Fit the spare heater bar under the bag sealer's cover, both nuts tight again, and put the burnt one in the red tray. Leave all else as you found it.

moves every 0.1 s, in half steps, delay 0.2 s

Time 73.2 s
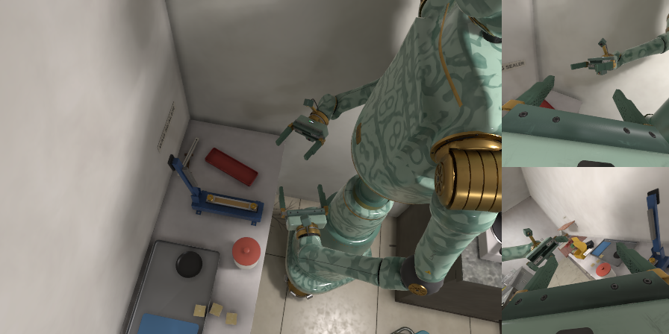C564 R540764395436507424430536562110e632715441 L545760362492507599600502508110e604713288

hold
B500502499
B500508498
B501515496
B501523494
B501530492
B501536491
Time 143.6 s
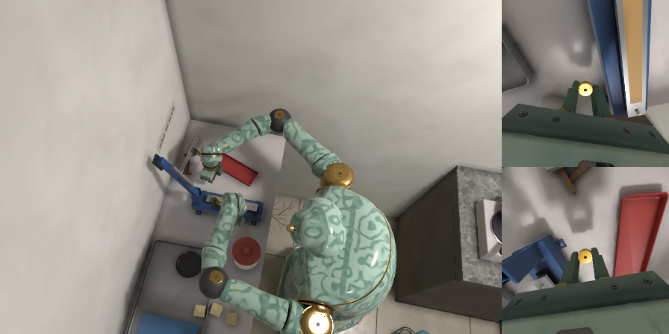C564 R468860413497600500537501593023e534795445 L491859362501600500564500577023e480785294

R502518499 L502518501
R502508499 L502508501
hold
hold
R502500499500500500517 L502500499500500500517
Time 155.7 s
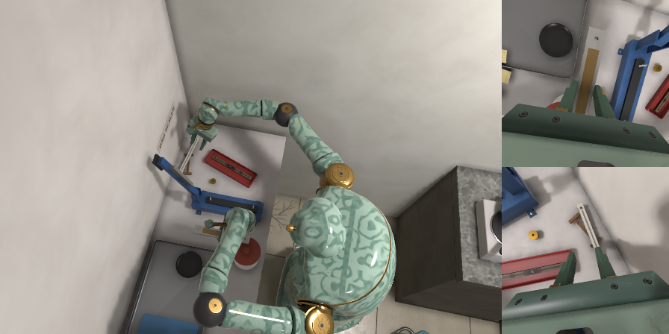C564 R450844445469592477413483547036e540790449 L481833345466594507519500598031e480765273

R488496503501486502500
hold
R500498500500498500500
hold
hold
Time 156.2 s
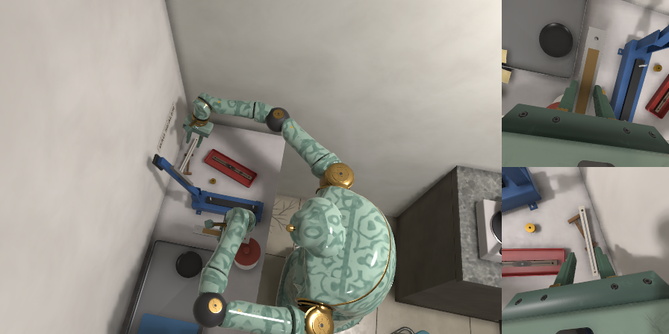C564 R447843446472592472408482534036e532790443 L481833345466594507519500598031e480765273

R492516494
R482536488
R471558479
R464570475
R472572481
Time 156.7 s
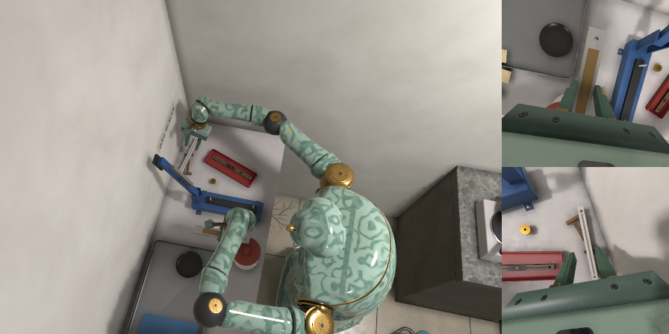C564 R444848444473592472407483534036e530792441 L481833345466594507519500598031e480765273

R485562490
R495544497
R499528498
R502514499
hold
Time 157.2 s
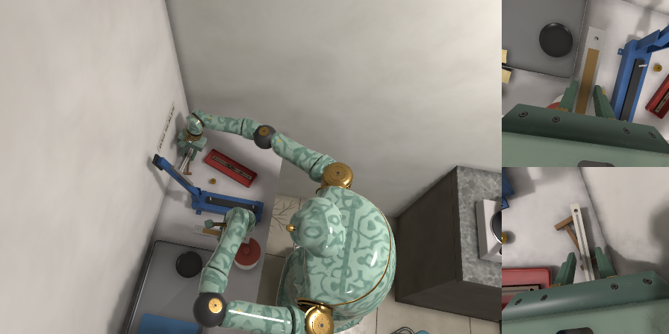C564 R439864441473592472407483534036e521802431 L481833345466594507519500598031e480765273

hold
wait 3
R500496500
hold
hold
hold
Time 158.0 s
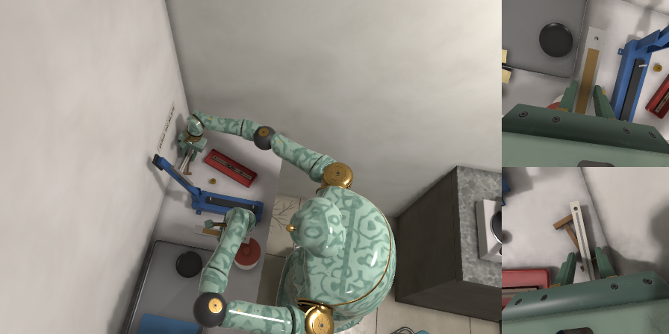C564 R439865441472592472407482534036e521803431 L481833345466594507519500598031e480765273

R500498500500500500464
hold
R501498498
hold
R504490499
R508470498
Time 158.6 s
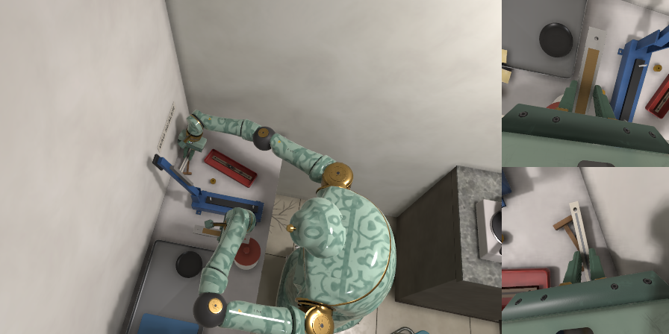C564 R439865441472592472407482534015e521802430 L481833345466594507519500598031e480765273

R516446498500508500500
R527432494498520501500
R537432490498530499500
R540440486496534499500
R544450481496536499500
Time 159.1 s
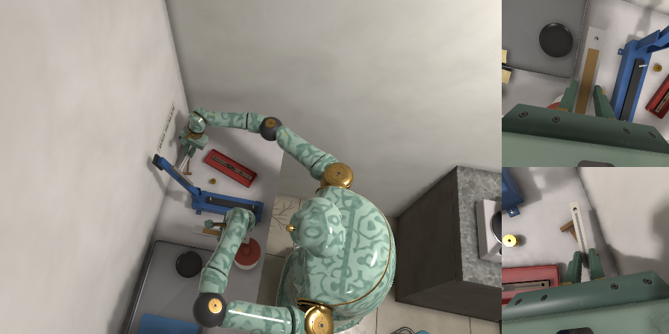C564 R442856440471592474410483540015e529797440 L481833345466594507519500598031e480765273

R549464474496538499500
R553478466497538497500
R555488459497538497500 L501498498501500502500
R556492455495538497500
R558496454495538497500
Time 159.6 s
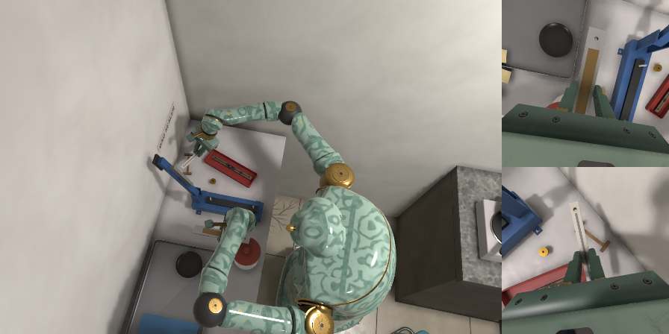C564 R454845435464592483428485568015e545790452 L481833345466594507519500598031e480765273

R558498454496538499500e533490513
R555498453498536499500
R552496450497538497500
R551498446497538497500
R549498444495538497500
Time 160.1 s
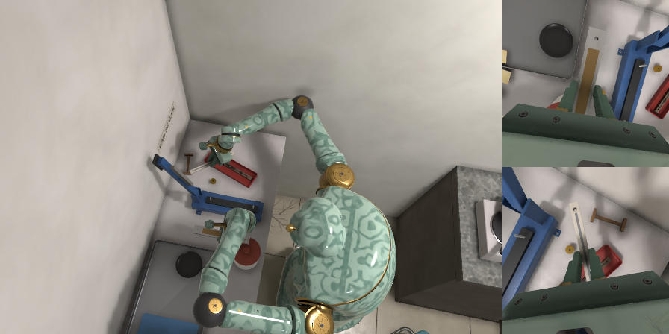C564 R468844423461592493456487589015e555788456 L481833344466594507519500598031e480764273

R544498444495538497500
R542498442498538499500
R541500440498538499500
R539500439497538497500
R536500444497534497500
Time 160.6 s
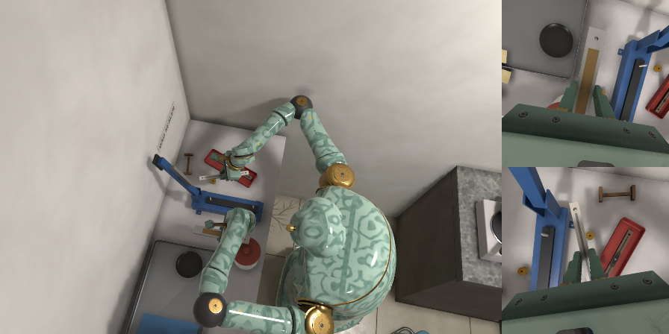C564 R480844408462592505489490599015e553787455 L481833344466594507519500598031e480764273

R530498452498528499500
R522498467498520499500
R513498482498512499500
R506500492
hold
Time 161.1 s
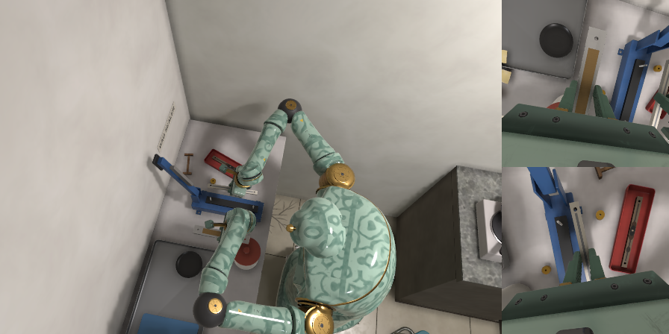C564 R488844395466593513517492598015e543786450 L481833344466594507519500598031e480764273

hold
hold
R498504478496502501500
R496510457492502502500
R494512452492502502500e466506476 L500498500
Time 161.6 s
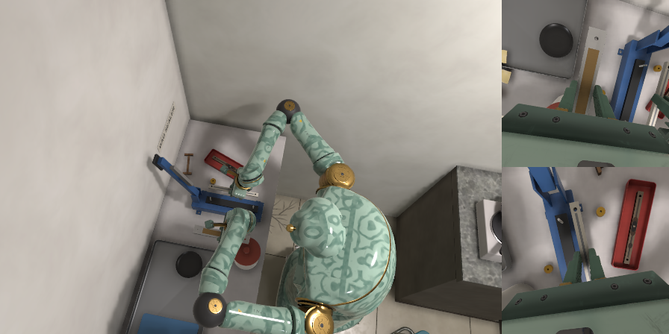C564 R489844394466593513519493598015e542786450 L481833344466594507519500598031e480764273

R495508460492500502500
R497504476
R502500491498500501500
hold
hold
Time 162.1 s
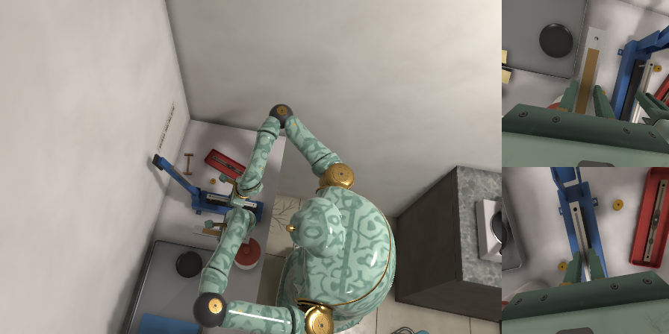C564 R487846384465593508520499598015e535788446 L480833345466594507519500598031e480765273

hold
hold
R500500500
hold
R502500499
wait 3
R500500500
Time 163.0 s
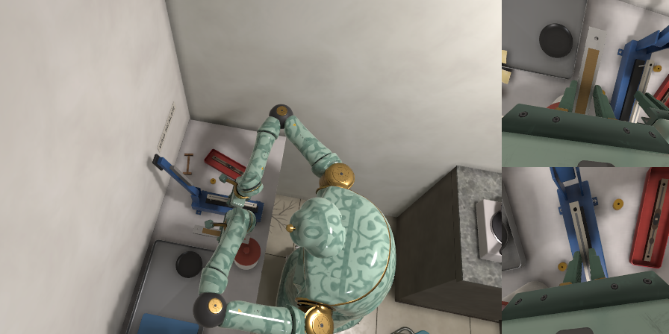C564 R488847384465593508521499598015e535788446 L480833345466594507519500598031e480765273

R500504500
R502508499
R502510499
R500508500
R500508500
R502510499
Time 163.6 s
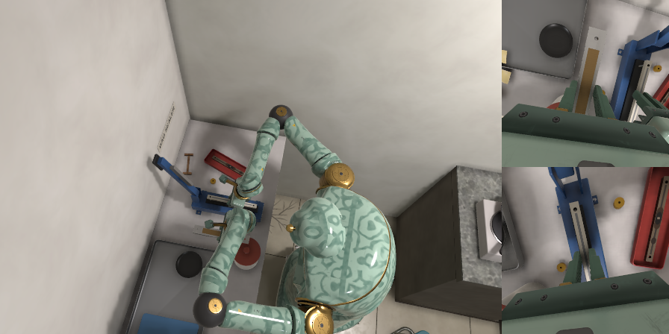C564 R488849384465593508521499598015e535789446 L480833345466594507519500598031e480765273

R502510499
R502510499
R500508500
R500508500
R502510499
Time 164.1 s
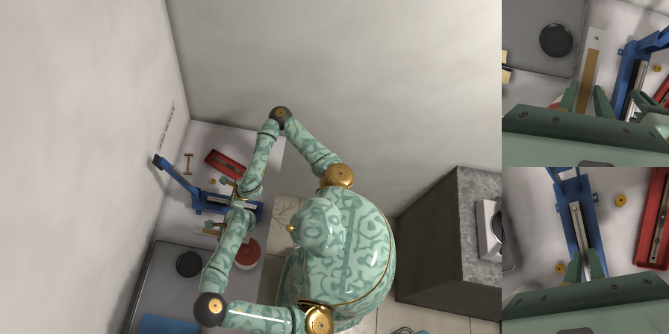C564 R487852384465593508520499598015e535791445 L480833345466594507519500598031e480765273

R502510499
R502508499
R502506499
hold
hold
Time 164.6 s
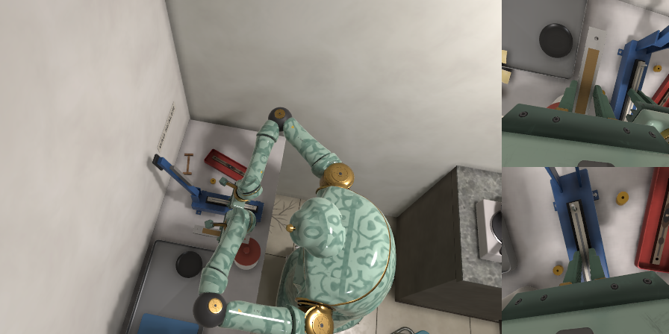C564 R487854384465593508520499598015e535792445 L480833345466594507519500598031e480765273

hold
R500498500
hold
hold
hold
R502500499500500500517
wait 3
R500490500
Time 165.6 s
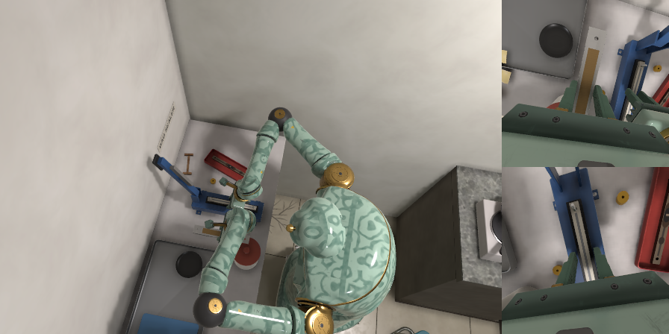C564 R488855384465593508521499598032e535793445 L480833345466594507519500598031e480765273

R500474500
R496462507499502498500 L502498508
R483460528496504493503 L506498529
R465468554494508485505 L510498557
R454490571492510479500 L514500584
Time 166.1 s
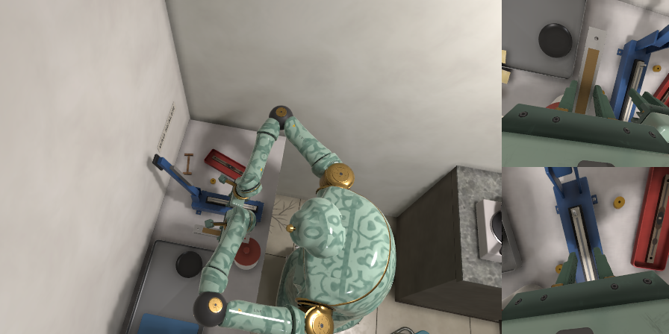C564 R487849385466594508521499598033e535790446 L481833346466594507519500598031e480765274

R448506579491510477504 L516506599
R447512584491510477500 L520518607
R450518579494512479500 L523530604
R457534567495510483500 L527542594
R468544549496506487500 L523546574
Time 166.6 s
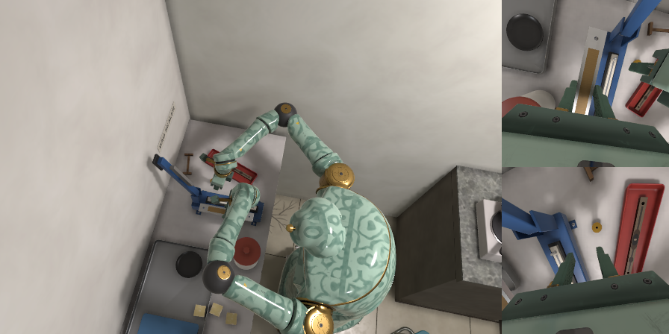C564 R474848405485599502530502595041e539789448 L485836370466594506519500598031e485767295

R483542528498504494500 L515542544
R494530508 L506532519
R499514498 L501516504
L502504499500500500500
R502500499500500500500
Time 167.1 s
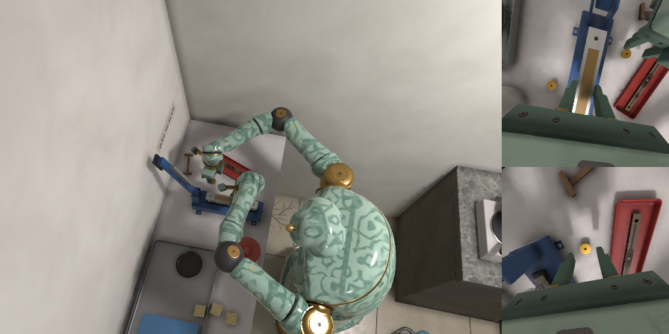C564 R468858414494600500535502594041e536793446 L489846383466594507519500598031e491777311

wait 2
L500498500
L500502500
L500506500
L499508498
L499508498
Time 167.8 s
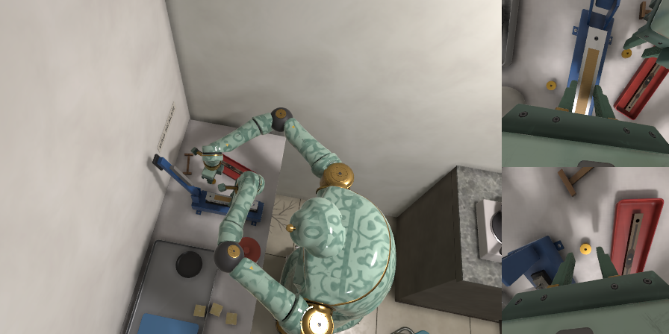C564 R468858414494600500535502594041e536794446 L489847383466594507519500598031e491777312

L502508499
L502508499
L502508499
L500508500
L500508500
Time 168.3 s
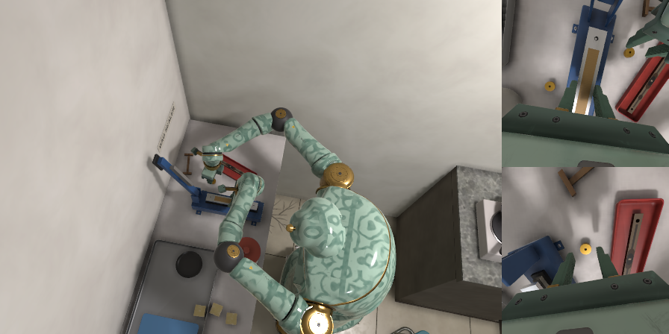C564 R468858414494600500535502594041e536794446 L488850383466594506519500598031e491779312

L502508499
L502508499
L502506499
hold
hold
